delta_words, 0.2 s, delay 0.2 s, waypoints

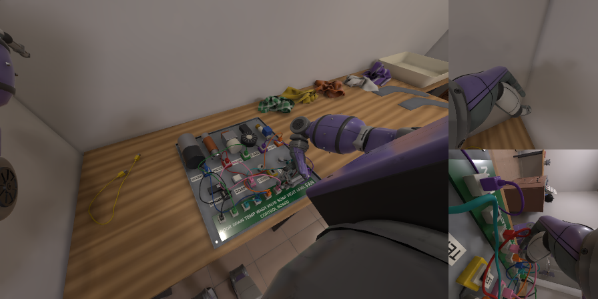R 211 505 260, -69 64 -35, 44 -2 -90, 0, tips 12 40 123, 17 56 125, 6 44 68, -10 40 60. L -514 126 411, -16 73 66, 97 0 24, 13, tips 15 -27 125, 15 -66 125, 6 -43 74, -10 -40 66. Base. Head -28 50. Camera 1409, 0 76 64, 100 0 0

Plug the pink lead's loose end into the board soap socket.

R left 1 down 15 away 2 tipaway 0t504509497i502486495m500501495r500502496 L right 1 away 2 tipaway 0 open 1t500500500i500500500m500500500r500500500 B500500500
